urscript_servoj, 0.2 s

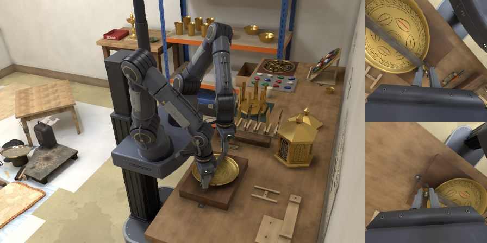R joints -15 14 -28 122 -19 43 -36, 353 -287 89, 0 0 -100, -61 79 0, 16. L joints -35 42 11 104 -28 52 102, 353 -57 89, 0 0 -100, -61 79 0, 16. Torso joints 493. Base. Camera 726 -1137 971, -39 74 -54, 90 43 -6
servoj([-0.2655, 0.2392, -0.4888, 2.1273, -0.3347, 0.7549, -0.6224]) # right
rq_move(218) # right
servoj([-0.6135, 0.7325, 0.1846, 1.8223, -0.4834, 0.9088, 1.7791]) # left
rq_move(218) # left
set_torso([0.493])
set_base([0.000, 0.000, 0.0000])

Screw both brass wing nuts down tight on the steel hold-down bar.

servoj([-0.3386, 0.2467, -0.5710, 2.1259, -0.3034, 0.7516, -0.1794]) # right
rq_move(254) # right
servoj([-0.5327, 0.7455, 0.2923, 1.8212, -0.5645, 0.9404, 1.3670]) # left
rq_move(255) # left
set_base([0.000, 0.000, 0.0001])
